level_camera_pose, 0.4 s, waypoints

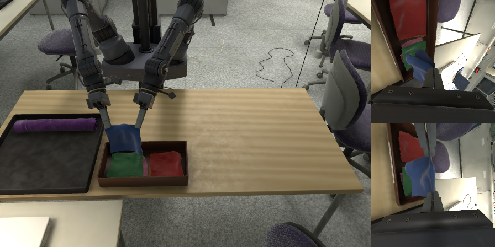R -280 727 792, 30 71 -63, 2 -67 -74, 5. L -167 728 794, -29 71 -64, 1 -67 -74, 3. Base. Camera 927, 1 67 74, 100 -1 0
R430682448530571437502433426005 L458682449471571436501433426003 B500500500

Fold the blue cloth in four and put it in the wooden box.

R430683427531556423501419442000 L458683427472555422501419442000
